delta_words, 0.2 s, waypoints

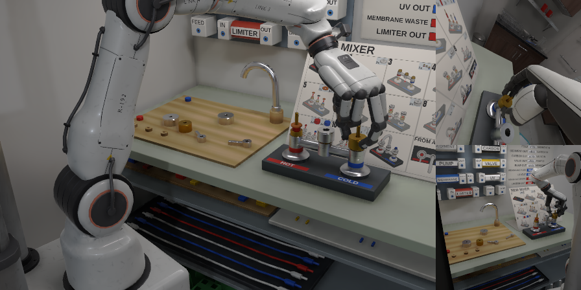R 289 462 988, 4 100 -5, 58 -7 -81, 32, tips 18 39 176, 35 91 179, 9 94 179, -14 61 79, -31 60 72. Base. Camera 587, -2 43 90, 100 4 0

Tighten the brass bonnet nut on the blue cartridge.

R left 2 away 1 cw 1 open 2t500498499i499501499m500501499r500500500l501500500 B500500500
